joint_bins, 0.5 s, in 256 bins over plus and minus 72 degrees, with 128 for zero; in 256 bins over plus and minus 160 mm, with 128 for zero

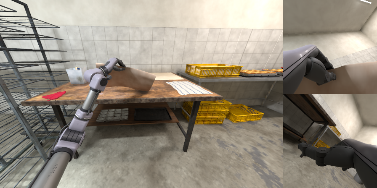R joints -15 0 118 47 -36 -46, 479 -161 433, 59 29 -75, 68 33 66, 35, tips 99 30 87, 24 81 125, 5 80 125, -13 77 121, -31 61 110. L joints 57 68 87 49 -39 12, 545 680 1099, 92 20 -33, -31 -13 -94, 0, tips 15 -34 125, 21 -49 125, 5 -47 126, -11 -48 122, -36 -85 110. Torso joints 30. Base. Head 52 23. Camera 218 72 1180, 57 72 -39, 78 -62 0

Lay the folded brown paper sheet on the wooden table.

128 128 128 128 128 128 94 128 128 128 128 128 128 128 128 128 128 128 128 128 128 128 140 117 96 131 132 100 0 128 128 128 128 128 128 128 128 128 128 128 128 128 128 128 128 128 128 128 128 128
